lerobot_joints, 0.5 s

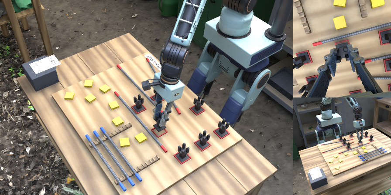R joints -13 34 9 103 -15 34 32, 542 164 949, 17 0 -99, -1 -100 0, 27. Torso joints 407. Base. Camera 1027 765 1893, -39 -55 -73, -82 57 0
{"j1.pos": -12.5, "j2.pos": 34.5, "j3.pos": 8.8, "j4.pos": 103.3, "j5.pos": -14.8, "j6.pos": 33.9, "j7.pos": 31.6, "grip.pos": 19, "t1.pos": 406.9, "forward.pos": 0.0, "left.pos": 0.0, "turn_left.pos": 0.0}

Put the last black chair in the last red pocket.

{"j1.pos": -13.5, "j2.pos": 37.1, "j3.pos": 7.6, "j4.pos": 103.7, "j5.pos": -15.6, "j6.pos": 30.9, "j7.pos": 32.6, "grip.pos": 0, "t1.pos": 406.9, "forward.pos": 0.0, "left.pos": 0.0, "turn_left.pos": 0.0}
